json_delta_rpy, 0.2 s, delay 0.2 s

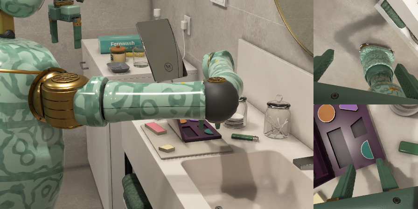R 572 -252 58, 24 29 -93, 78 -63 0, 38. L 453 247 243, 0 0 -100, 0 -100 0, 110. Base. Camera -527 -1088 603, 68 65 -33, 69 -73 0

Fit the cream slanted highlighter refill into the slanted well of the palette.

{"right": {"position": {"x": -35.6, "y": 3.3, "z": 0.4}, "rotation": {"roll": -1.2, "pitch": 2.4, "yaw": -15.0}}}
